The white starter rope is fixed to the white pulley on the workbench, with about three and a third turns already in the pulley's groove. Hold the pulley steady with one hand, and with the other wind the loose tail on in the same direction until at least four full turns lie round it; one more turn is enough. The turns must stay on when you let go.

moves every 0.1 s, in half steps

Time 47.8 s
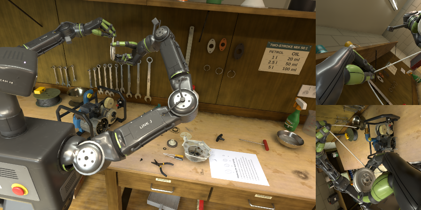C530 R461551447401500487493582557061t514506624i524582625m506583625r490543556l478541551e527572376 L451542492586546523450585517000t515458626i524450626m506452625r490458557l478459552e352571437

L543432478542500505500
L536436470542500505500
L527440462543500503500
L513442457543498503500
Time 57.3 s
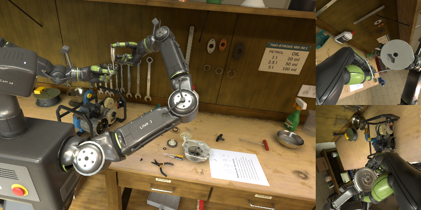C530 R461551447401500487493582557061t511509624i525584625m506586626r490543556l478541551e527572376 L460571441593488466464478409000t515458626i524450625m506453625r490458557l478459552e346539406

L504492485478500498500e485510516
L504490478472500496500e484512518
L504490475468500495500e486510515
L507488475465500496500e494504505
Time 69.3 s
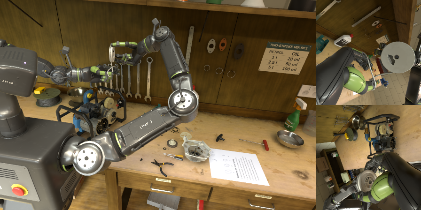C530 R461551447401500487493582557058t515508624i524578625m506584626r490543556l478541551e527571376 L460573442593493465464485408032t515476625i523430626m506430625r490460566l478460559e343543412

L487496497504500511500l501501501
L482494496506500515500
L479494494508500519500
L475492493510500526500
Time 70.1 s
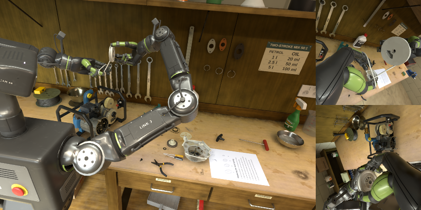C530 R461551447401500487493582557058t515508624i524578625m506584626r490543556l478541551e527571376 L449572441589532467470486405032t515476625i523430626m506430625r490460566l479461560e330543407

L459490494512500530500
L447486489511500531500
L433480486511500531500
L418474484512502527500
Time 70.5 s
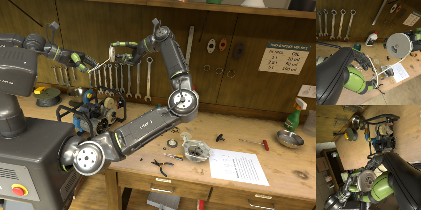C530 R461551447401500487493582557058t515508624i524578625m506584626r490543556l478541551e527571376 L437570439579554472474488404032t515476625i523430626m506430625r490460566l479461560e320545405

L415474485510502523500
L429480487506500518500
L451484492503500512500
L477492494502502507500
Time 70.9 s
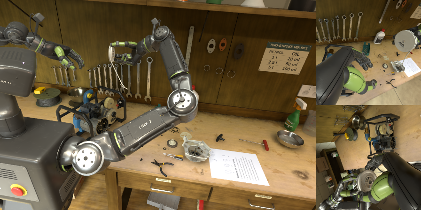C530 R461551447401500487493582557058t515508624i524578625m506584626r490543556l478541551e527571376 L423566437572564474475489404032t515476625i523430626m506430625r490460566l479461560e311549401

L494498498500502503500
hold
L500498497
hold
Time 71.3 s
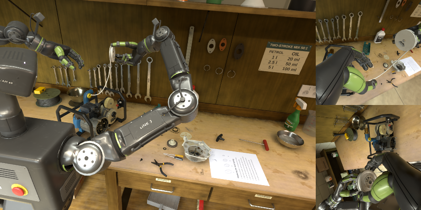C530 R461551447401500487493582557058t515508624i524578625m506584626r490543556l478541551e527571376 L423566437571565473475489404032t515476625i523430626m506430625r490460566l479461560e311549401

hold
hold
hold
hold
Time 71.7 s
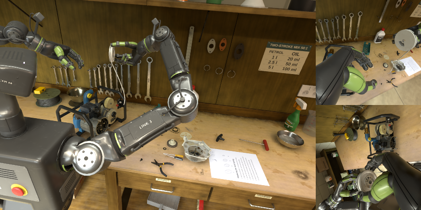C530 R461551447401500487493582557058t515508624i524578625m506584626r490543556l478541551e527571376 L423566437571565473475489404032t515476625i523430626m506430625r490460566l479461560e311549401

hold
hold
hold
hold
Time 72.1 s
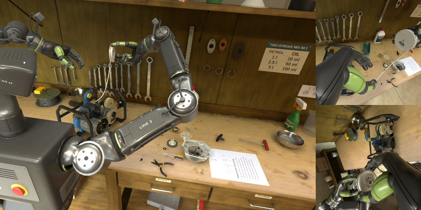C530 R461551447401500487493582557058t515508624i524578625m506584626r490543556l478541551e527571376 L423566437571565473475489404032t515476625i523430626m506430625r490460566l479461560e311549401

hold
hold
hold
hold
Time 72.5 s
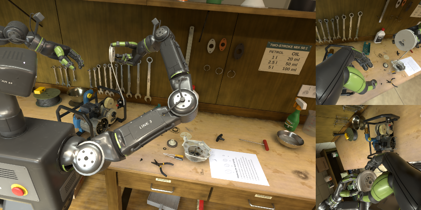C530 R461551447401500487493582557058t515508624i524578625m506584626r490543556l478541551e527571376 L423566437571565473475489404032t515476625i523430626m506430625r490460566l479461560e311549401

hold
hold
hold
hold
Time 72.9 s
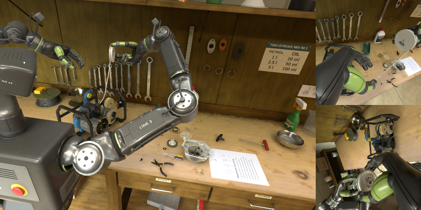C530 R461551447401500487493582557058t515508624i524578625m506584626r490543556l478541551e527571376 L423566437571565473475489404032t515476625i523430626m506430625r490460566l479461560e311549401

hold
hold
hold
hold
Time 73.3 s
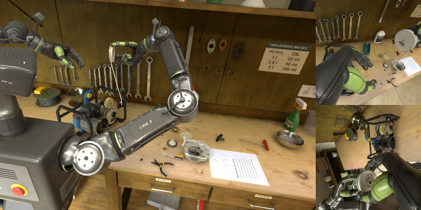C530 R461551447401500487493582557058t515508624i524578625m506584626r490543556l478541551e527571376 L423566437571565473475489404032t515476625i523430626m506430625r490460566l479461560e311549401

hold
hold
hold
hold
